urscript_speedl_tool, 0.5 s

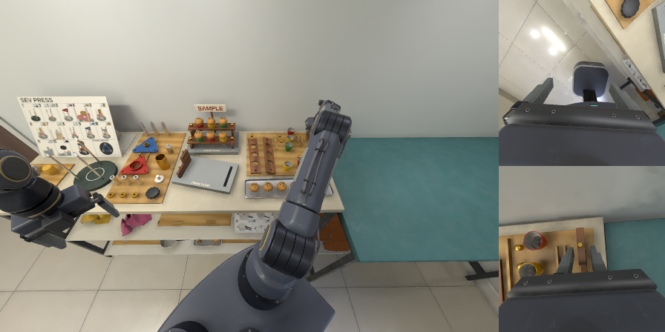R 343 620 768, -1 89 46, 100 1 1, 30. L -407 438 163, 0 100 0, 75 0 66, 110. Base. Head -41 50. Camera 687, 0 77 64, 100 0 0

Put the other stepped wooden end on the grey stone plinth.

speedl(in_tool([-0.001, -0.001, 0.001, 0.00, 0.00, 0.00]), a=5) # right
rq_move(254) # right
speedl(in_tool([0.000, 0.000, 0.000, 0.00, 0.00, 0.00]), a=5) # left
rq_move(0) # left
set_base([0.000, 0.000, 0.000])
set_head([0.00, 0.00])
